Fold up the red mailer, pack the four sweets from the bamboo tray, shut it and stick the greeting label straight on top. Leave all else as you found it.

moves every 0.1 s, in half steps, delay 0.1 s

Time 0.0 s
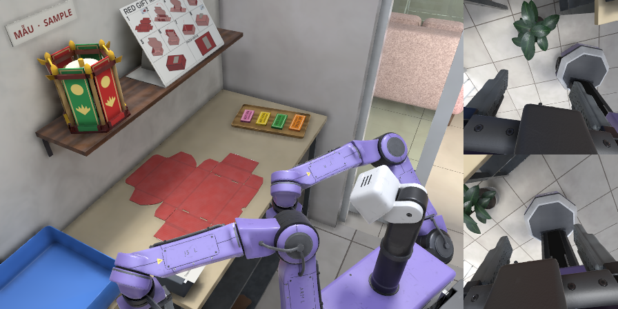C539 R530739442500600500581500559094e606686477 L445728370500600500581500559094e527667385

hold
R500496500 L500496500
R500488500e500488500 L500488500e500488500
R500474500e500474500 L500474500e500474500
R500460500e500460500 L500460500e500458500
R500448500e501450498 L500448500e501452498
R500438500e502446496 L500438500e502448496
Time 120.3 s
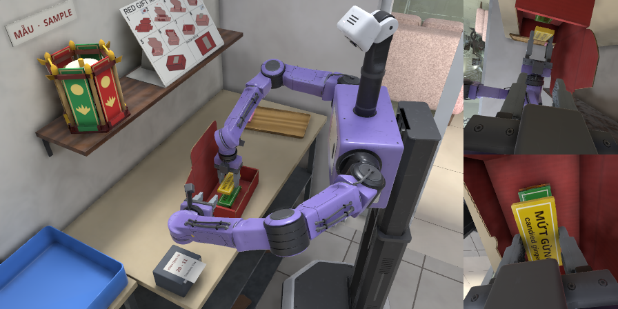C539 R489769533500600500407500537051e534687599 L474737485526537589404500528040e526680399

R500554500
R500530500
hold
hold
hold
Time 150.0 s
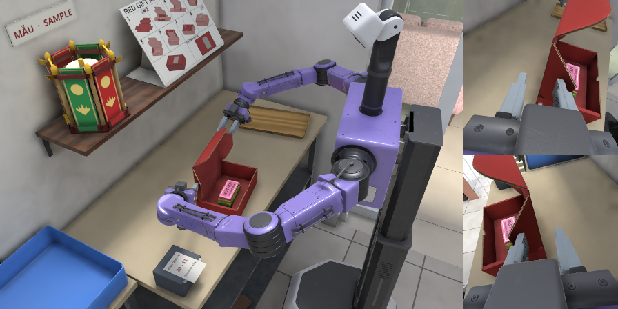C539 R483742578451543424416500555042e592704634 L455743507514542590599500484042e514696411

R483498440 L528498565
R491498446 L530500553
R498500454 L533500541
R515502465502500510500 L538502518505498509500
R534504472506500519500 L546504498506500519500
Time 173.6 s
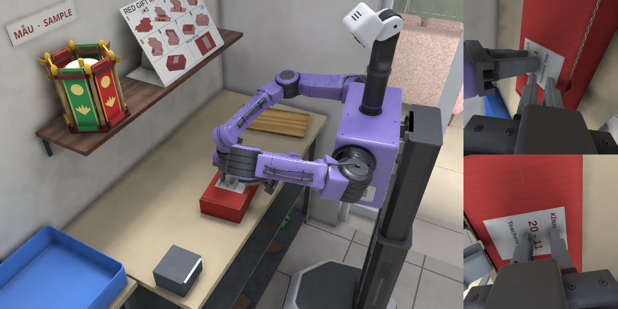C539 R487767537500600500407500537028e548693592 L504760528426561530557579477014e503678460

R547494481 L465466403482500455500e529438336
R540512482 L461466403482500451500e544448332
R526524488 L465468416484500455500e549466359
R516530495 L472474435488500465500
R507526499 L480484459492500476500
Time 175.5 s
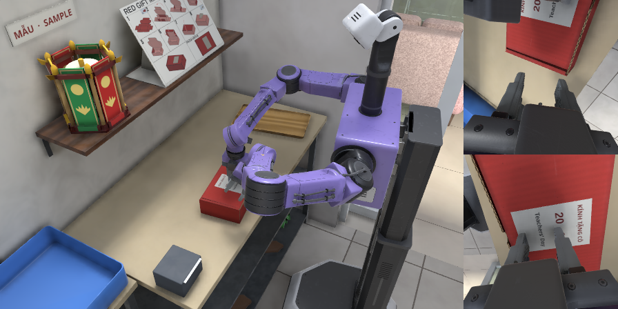C539 R496763534500600500407500537040e549691596 L493751501456588518582547468056e515666417

R563422571e553448584 L457480419
R578436587e569458596 L456482421
R583448594e579464594 L462486437
R582450596e586472589 L470490452
R579452592e593478583 L483494472
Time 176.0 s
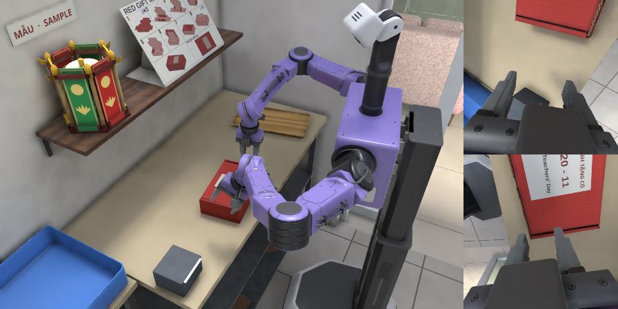C539 R511748551499600500407499537040e561680614 L484747485457588518582547468070e527674399

R575456588
R563464571
R547474554
R528484529
hold
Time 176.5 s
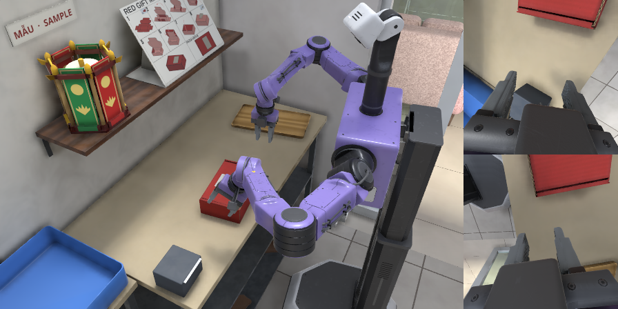C539 R525740567499600500407499537040e580676629 L482746483456588518582547468070e529676395

R503498504
hold
hold
hold
hold
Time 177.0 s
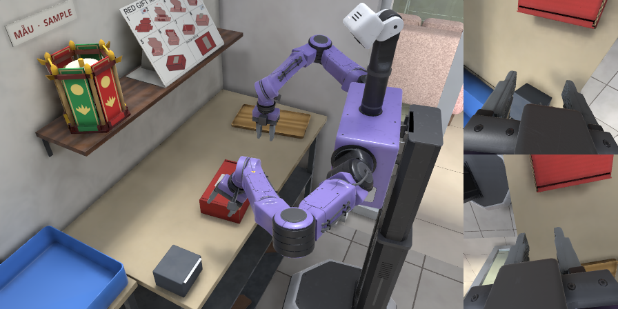C539 R525739568500600500407500537040e582676630 L482746483456588517582547468070e529676396

hold
hold
L502500501
hold
hold
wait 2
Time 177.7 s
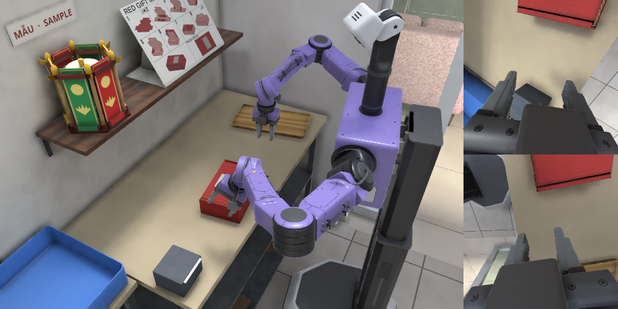C539 R525739568500600500407500537040e581676630 L482746483456588517582547468070e529676396

hold
hold
hold
hold
hold
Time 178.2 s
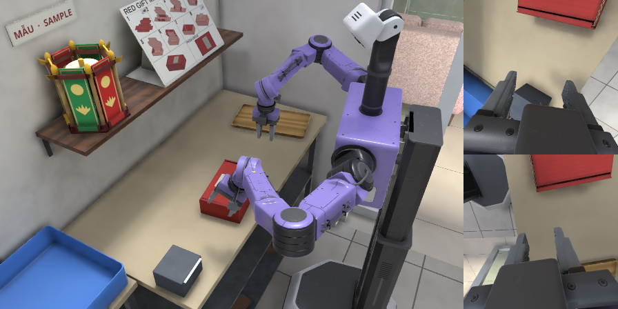C539 R525739568500600500407500537040e581676630 L482747483456588517582547468070e529676396

done
